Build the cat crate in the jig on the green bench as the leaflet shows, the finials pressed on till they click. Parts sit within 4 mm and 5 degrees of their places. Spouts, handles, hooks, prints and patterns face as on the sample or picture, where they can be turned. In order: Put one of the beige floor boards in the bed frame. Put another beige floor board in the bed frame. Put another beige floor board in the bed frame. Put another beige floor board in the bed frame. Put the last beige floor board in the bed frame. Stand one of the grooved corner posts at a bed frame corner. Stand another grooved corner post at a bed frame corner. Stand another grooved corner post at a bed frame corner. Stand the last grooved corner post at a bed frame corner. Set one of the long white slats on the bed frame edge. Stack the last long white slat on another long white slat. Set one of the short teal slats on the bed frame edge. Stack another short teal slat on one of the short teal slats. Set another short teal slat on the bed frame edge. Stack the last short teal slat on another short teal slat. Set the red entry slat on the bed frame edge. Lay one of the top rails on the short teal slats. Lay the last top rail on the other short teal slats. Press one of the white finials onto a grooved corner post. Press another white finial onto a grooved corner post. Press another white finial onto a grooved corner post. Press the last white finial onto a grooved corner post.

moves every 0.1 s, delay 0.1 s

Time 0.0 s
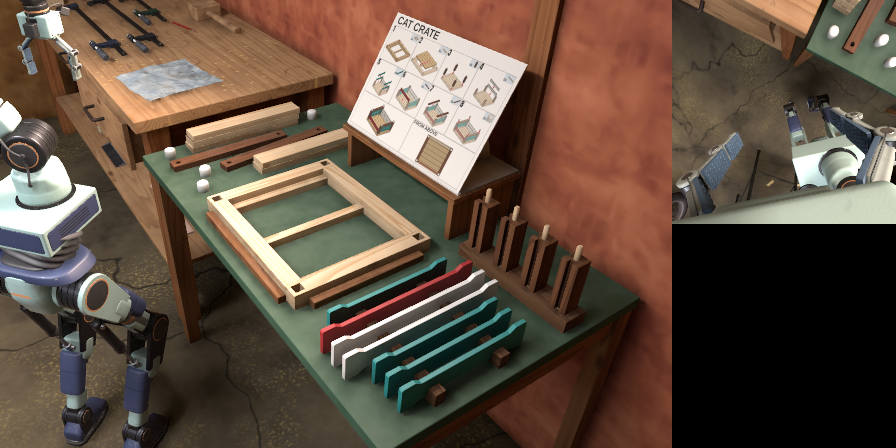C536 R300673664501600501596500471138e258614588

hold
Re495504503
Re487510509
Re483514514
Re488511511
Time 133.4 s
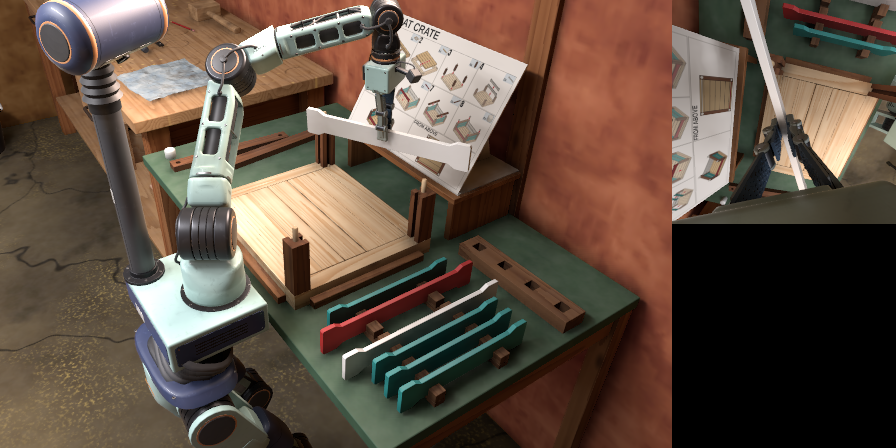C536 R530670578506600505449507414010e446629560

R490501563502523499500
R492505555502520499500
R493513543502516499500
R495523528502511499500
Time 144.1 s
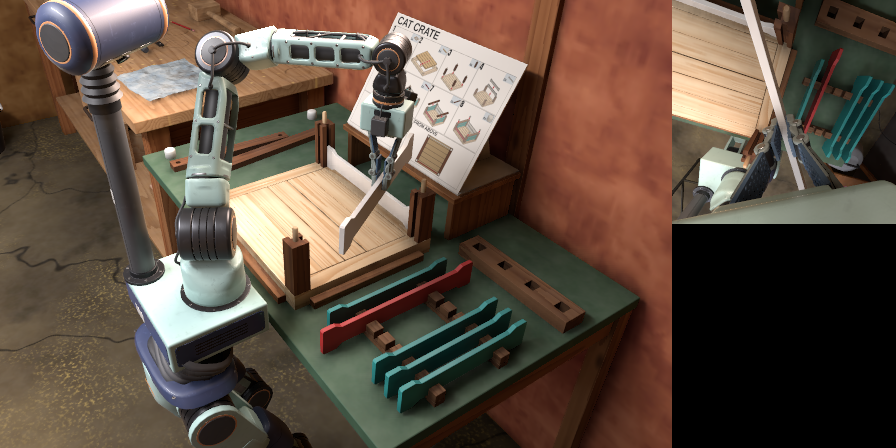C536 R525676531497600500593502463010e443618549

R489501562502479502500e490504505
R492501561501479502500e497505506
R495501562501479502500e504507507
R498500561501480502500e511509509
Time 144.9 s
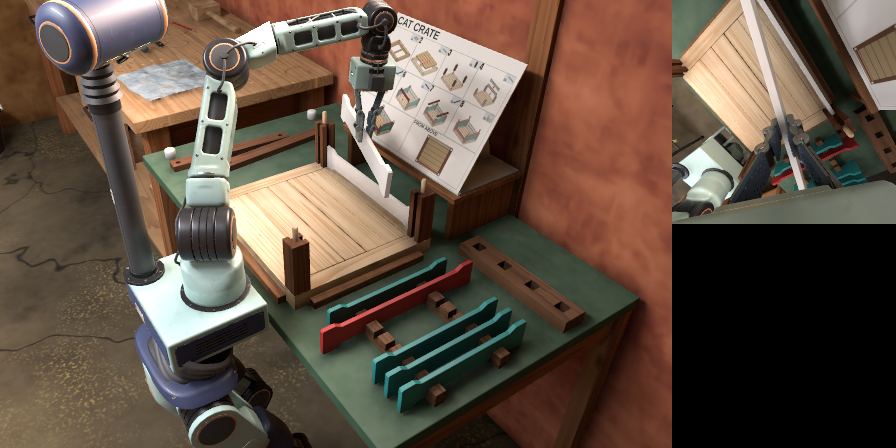C536 R519675584492600496596509526010e446625557

R513503551502484501500
R512506544502486501500
R510517532502490501500
R507527521501494501500
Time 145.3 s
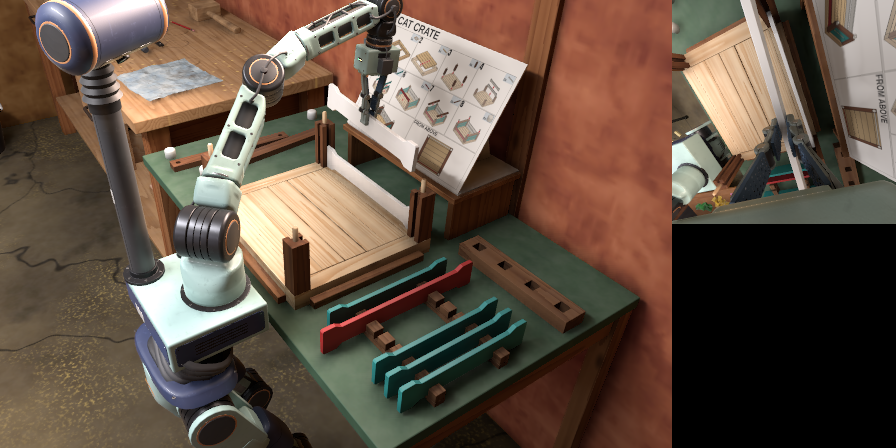C536 R524677607492599493586511549010e465636561

R504530511501497501500
R502526503
R500518499
R500509499
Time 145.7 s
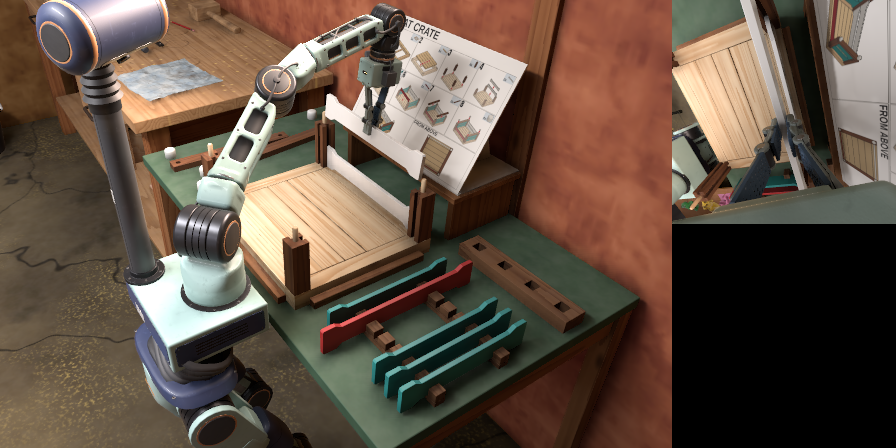C536 R525689613490599493583512555010e467642564

R501503500
hold
R500500500
hold
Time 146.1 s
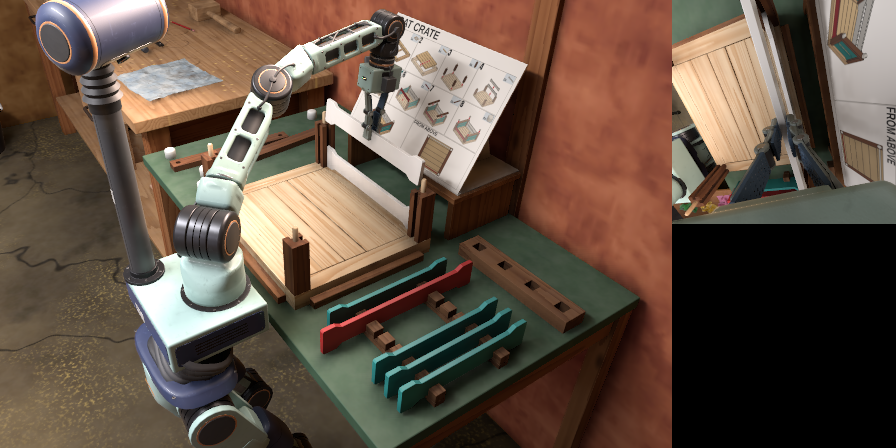C536 R525691613491599493583511555010e466642565

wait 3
R500503500
R501507499499500500500
R501508499
R500506500
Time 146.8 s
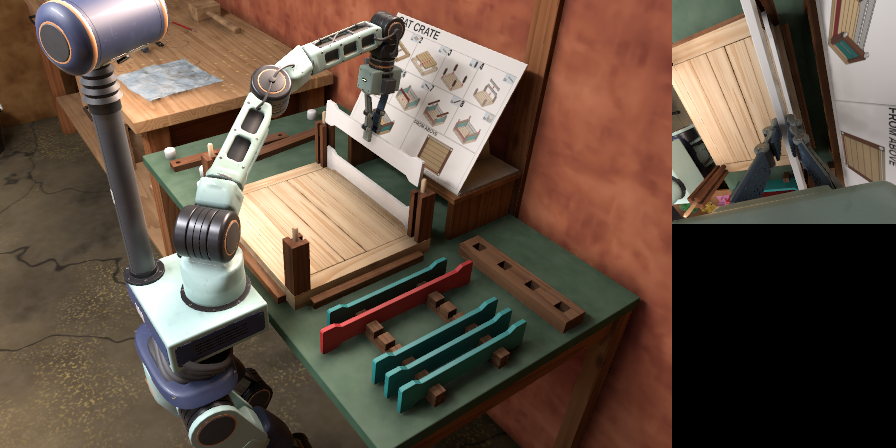C536 R526692613491599493583512555010e465643565

R500503500
R501501501
R501501500
R500502500501500498500
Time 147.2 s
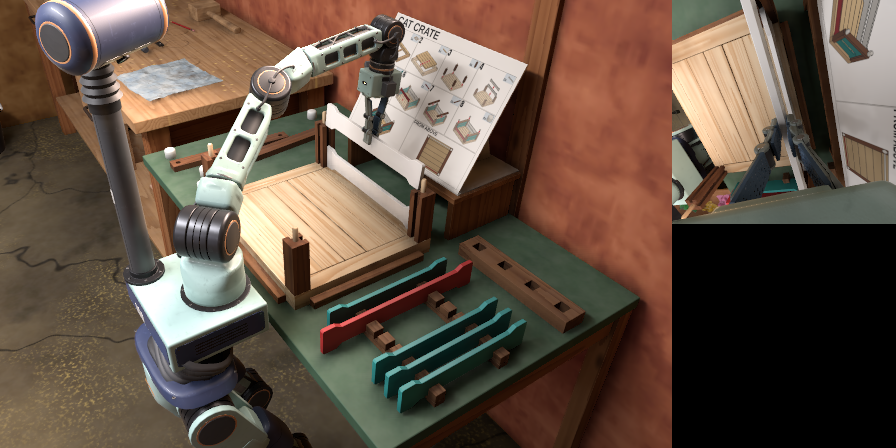C536 R526694613491599492583512555010e465644566

R498503500503500496500
R497505499504500494500
R497509498503500494500
R497514498502500494500
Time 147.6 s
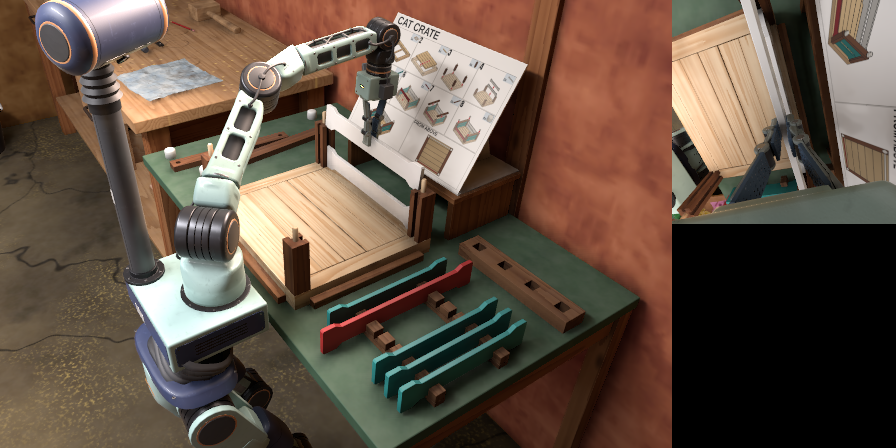C536 R525696613496600497583506555010e458641566

R498521499
R499525499
R500526500
R500523500
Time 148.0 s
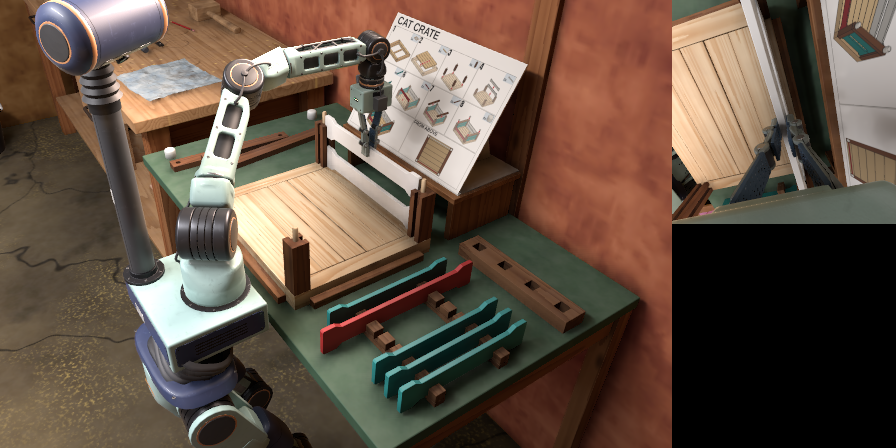C536 R525704612501600499583500555010e449641568

R499516500
R499508500
hold
R500502499
